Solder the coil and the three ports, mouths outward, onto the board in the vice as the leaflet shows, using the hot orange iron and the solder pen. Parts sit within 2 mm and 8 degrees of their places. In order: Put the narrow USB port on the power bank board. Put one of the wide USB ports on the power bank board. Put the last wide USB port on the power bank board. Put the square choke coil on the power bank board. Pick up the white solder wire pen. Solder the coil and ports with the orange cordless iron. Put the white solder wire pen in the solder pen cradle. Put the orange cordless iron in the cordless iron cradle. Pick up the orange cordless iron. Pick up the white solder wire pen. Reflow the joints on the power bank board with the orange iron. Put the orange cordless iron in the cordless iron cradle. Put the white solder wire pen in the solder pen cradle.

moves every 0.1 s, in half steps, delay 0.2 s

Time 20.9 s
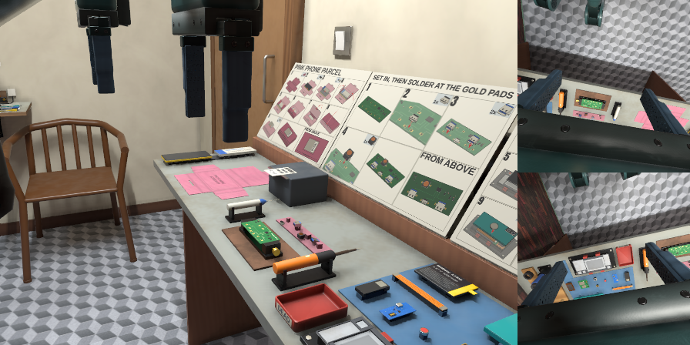C518 R489520346500600500457500590110e509478274 L444517399501600500458500591110e377467435

hold
B501501500
B503505500
B507511500
B511517500
B514521500
B516525500
B518529500
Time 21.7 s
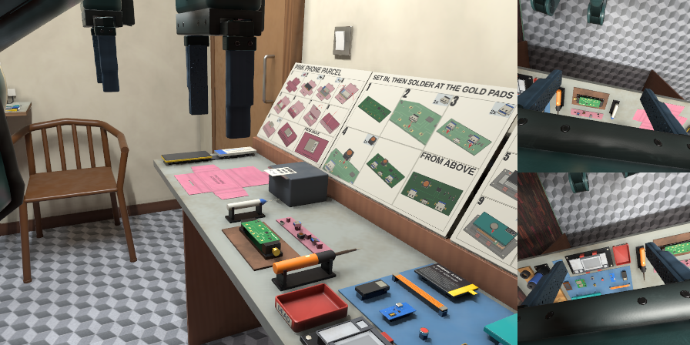C518 R489520351500600500457500590110e510478279 L444517404501600500458500591110e378467440

B520532500
B522534500
B523536500
B524537500
B524537500
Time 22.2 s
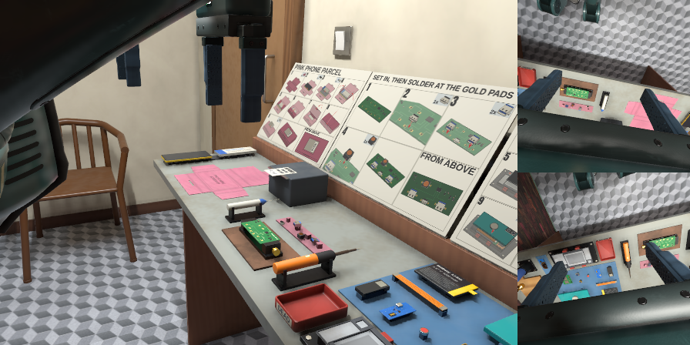C518 R492520370500600500457500590110e512478298 L447517422501600500458500591110e381467458

B523535500
B521534500
B520532500
B518529500
B515524500
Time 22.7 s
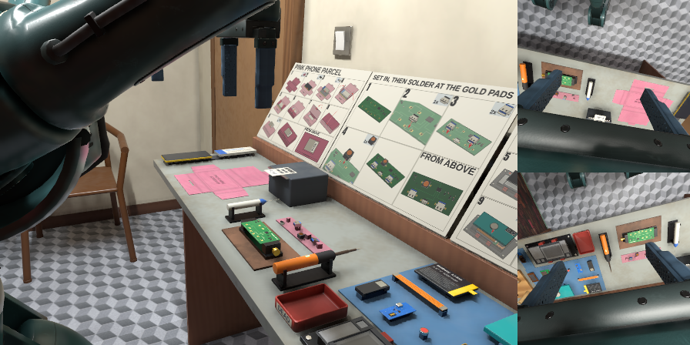C518 R495520393500600500457500590110e516478321 L450517445501600500458500591110e384467481

B513519500
B510515500
B506510500
hold
hold
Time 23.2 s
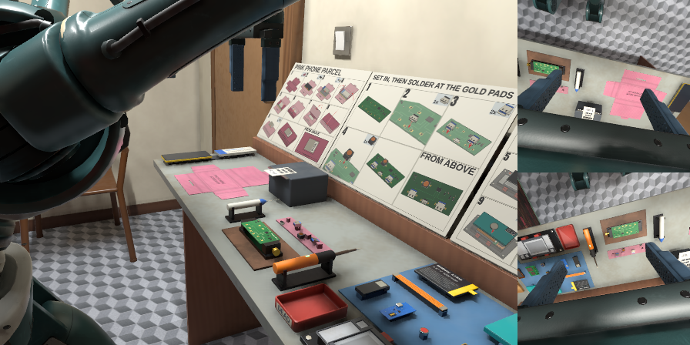C518 R497520407500600500457500590110e518478336 L452517460501600500458500591110e386467496

hold
hold
hold
hold
hold
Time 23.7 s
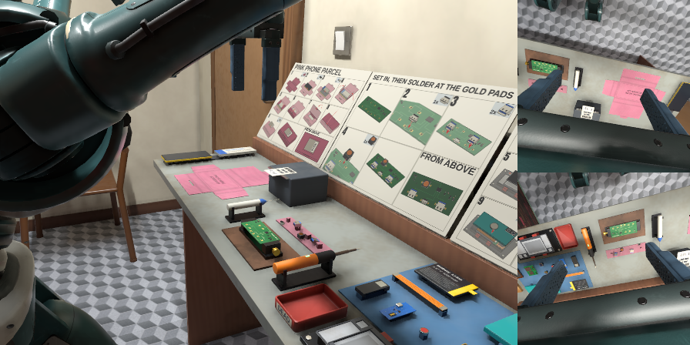C518 R497520408500600500457500590110e518478337 L452517461501600500458500591110e386467497

R504512508500498500460 L500500500500500500460
R507528518500496500460 L500500500500500500460
R512548530500492500460 L500500500500500500460
R519564540500488500460 L500500500500500500460
R523576548500486500460 L500500500500500500460
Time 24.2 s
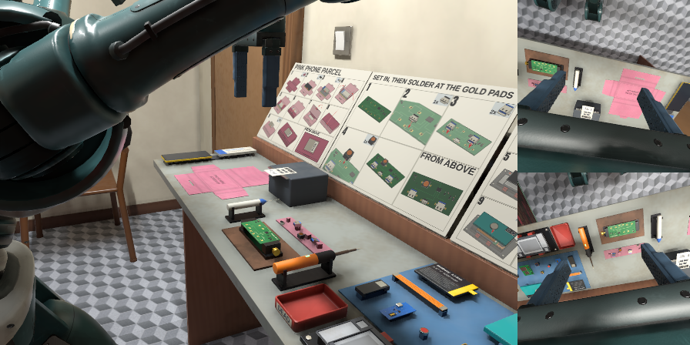C518 R498524411500600500455500589094e518480338 L452517461501600500458500591096e386467497

R524582551500486500460 L500500500500500500460
R522584553500486500460e507538546 L500500500500500500460
R522582553500486500460 L500500500500500500465
R524584554501484498464
R524584554501484498500
